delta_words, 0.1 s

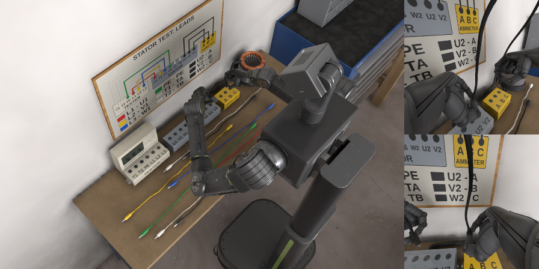R 111 1364 1109, -63 76 -15, -37 -12 92, 3, tips 15 27 91, 15 47 91, 5 38 53, -8 36 47, -18 35 42. L 40 1365 1037, 51 79 33, 38 13 -92, 2, tips 15 -28 91, 15 -48 91, 5 -38 53, -9 -37 47, -18 -35 43. Base. Camera 2383, 0 85 53, 100 -1 0

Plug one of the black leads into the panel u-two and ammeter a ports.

R left 16 down 14 away 21 tipnear 7 cw 3 tipleft 3 close 3t502514491i503487491m500500500r500500500l501499501 L left 2 down 11 away 23 tipnear 3 cw 6 tipright 8 close 2t502487493i503513492m500500500r500501499l500500500 B500500500
